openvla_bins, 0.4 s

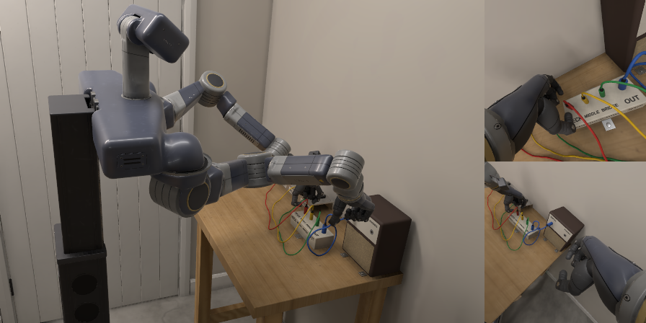R 251 153 1199, -21 82 54, 74 -23 63, 15, tips 18 26 106, 17 68 108, 6 44 74, -10 40 66, -21 39 60. L 221 153 1632, 0 96 30, -89 13 -44, 27, tips 17 -18 106, 16 -76 108, 6 -44 74, -10 -41 65, -22 -39 59. Base. Camera 867, 7 -91 -41

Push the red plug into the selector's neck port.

128 128 128 128 128 128 40 128 128 128 128 128 128 128 128 128 128 128 128 128 128 128 124 123 134 126 128 127 71 128 128 128 128 128 128 128 128 128 128 128 129 128 128 128 128 128 128
